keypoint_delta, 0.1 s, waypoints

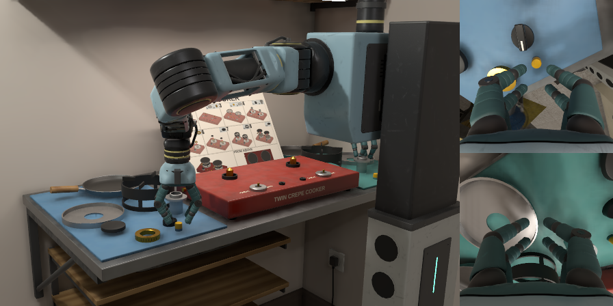R 490 414 1741, 0 100 0, 21 0 -98, 20, tips 18 -18 131, 19 18 131, -19 18 131, -19 -18 131. L -118 411 1090, 0 100 0, 100 0 10, 29, tips 18 23 131, 19 -23 131, -19 -23 131, -19 23 131. Base. Camera 464, 0 23 97, 100 -1 0

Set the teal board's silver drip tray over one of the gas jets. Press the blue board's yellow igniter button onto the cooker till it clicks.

R500522500501500496499500504t499501500i500498500m500498500r500502500 L500520500496500499504500501t500498500i500502500m500502500r500498500 B500500500
